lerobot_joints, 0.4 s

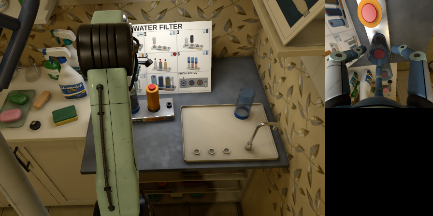R joints -28 24 92 -5 57 -134, 454 239 172, 0 -1 -100, -96 28 0, 66, tips 0 -41 146, 36 20 146, -36 21 147. Torso joints 280. Base. Camera -166 -179 910, 58 27 -77, 37 -93 -4
{"j1.pos": -27.9, "j2.pos": 23.9, "j3.pos": 92.2, "j4.pos": -4.6, "j5.pos": 57.3, "j6.pos": -133.6, "grip.pos": 47, "thumb_x.pos": 0.0, "thumb_y.pos": -40.8, "thumb_z.pos": 146.1, "index_x.pos": 35.7, "index_y.pos": 20.3, "index_z.pos": 146.2, "middle_x.pos": -36.1, "middle_y.pos": 20.9, "middle_z.pos": 146.9, "t1.pos": 280.2, "forward.pos": 0.0, "left.pos": 0.0, "turn_left.pos": 0.0}

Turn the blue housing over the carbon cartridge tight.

{"j1.pos": -27.8, "j2.pos": 24.4, "j3.pos": 92.9, "j4.pos": -4.6, "j5.pos": 56.0, "j6.pos": -167.7, "grip.pos": 47, "thumb_x.pos": 0.0, "thumb_y.pos": -40.9, "thumb_z.pos": 146.1, "index_x.pos": 36.0, "index_y.pos": 20.3, "index_z.pos": 146.3, "middle_x.pos": -36.0, "middle_y.pos": 20.9, "middle_z.pos": 146.9, "t1.pos": 280.2, "forward.pos": -0.1, "left.pos": 0.0, "turn_left.pos": 0.0}
